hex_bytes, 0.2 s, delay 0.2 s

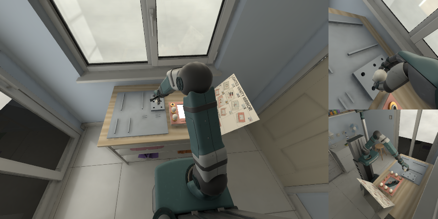R -52 662 604, 0 100 0, -34 0 94, 33, tips 15 22 124, 24 70 125, 6 70 125. Base. Head -5 52. Camera 1528, 0 79 62, 100 0 0

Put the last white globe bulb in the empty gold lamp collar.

6777BD7FA7FF8058A8CF3800800800800800800800800800800800800800800
